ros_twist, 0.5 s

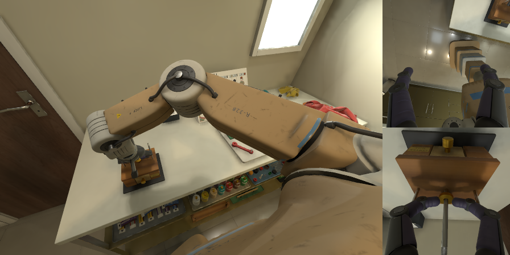R 499 -65 102, 42 -13 -90, 28 96 -1, 20, tips 0 -19 130, 0 18 130. L 318 300 437, 0 0 -100, 0 -100 0, 126, tips 0 75 146, 0 -74 147. Base. Head -36 42. Camera 88 -47 593, 60 -44 -67, -58 -81 0

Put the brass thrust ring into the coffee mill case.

right_twist: {linear: {x: -0.001, y: 0.000, z: -0.029}, angular: {x: 0.00, y: 0.00, z: 0.00}}
right_gripper: {position: 0.005}
right_thumb: {thumb_x: 0.000, thumb_y: 0.000, thumb_z: 0.000}
right_index: {index_x: 0.000, index_y: 0.000, index_z: 0.000}
left_twist: {linear: {x: 0.000, y: 0.000, z: 0.000}, angular: {x: 0.00, y: 0.00, z: 0.00}}
left_gripper: {position: 0.126}
left_thumb: {thumb_x: 0.000, thumb_y: 0.000, thumb_z: 0.000}
left_index: {index_x: 0.000, index_y: 0.000, index_z: 0.000}
cmd_vel: {linear: {x: 0.000, y: 0.000}, angular: {z: 0.000}}
head: {pan: 0.00, tilt: 0.00}
